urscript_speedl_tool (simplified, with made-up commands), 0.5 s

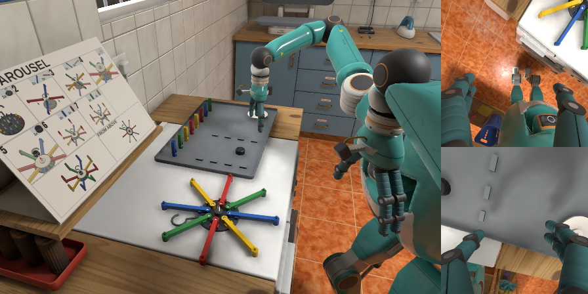R 134 532 1024, 0 100 2, -9 -2 100, 102, tips 0 -60 146, 12 59 147, -12 59 146. L 259 383 429, 0 100 0, -26 0 97, 126, tips 0 75 145, 12 -74 147, -12 -74 147. Base. Camera 589, 0 54 84, 100 1 0

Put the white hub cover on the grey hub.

right: speedl(in_tool([-0.058, 0.223, 0.013, 0.03, -0.01, -0.37]), a=5)
right: rq_move(48)
right: set_thumb([0.000, 0.000, 0.000])
right: set_index([0.000, 0.000, 0.000])
right: set_middle([0.000, 0.000, 0.000])
left: speedl(in_tool([0.000, 0.000, 0.000, 0.00, 0.00, 0.00]), a=5)
left: rq_move(0)
left: set_thumb([0.000, 0.000, 0.000])
left: set_index([0.000, 0.000, 0.000])
left: set_middle([0.000, 0.000, 0.000])
set_base([0.000, 0.000, 0.000])
